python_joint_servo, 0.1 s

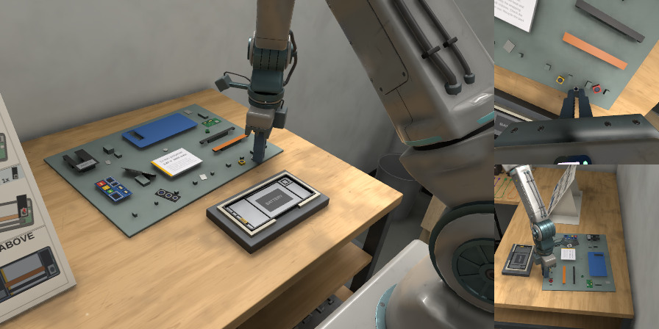R joints -9 42 -34 109 36 40 99, 524 -145 20, 1 0 -100, 57 -82 0, 7. Torso joints 528. Camera 33 378 479, 59 -58 -56, -67 -74 7
arm.servo_j([-0.149, 0.725, -0.592, 1.906, 0.623, 0.698, 1.721])
arm.gripper.move(0.007)
torso.move(0.528)

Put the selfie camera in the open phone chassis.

arm.servo_j([-0.157, 0.708, -0.601, 1.907, 0.608, 0.712, 1.720])
arm.gripper.move(0.000)
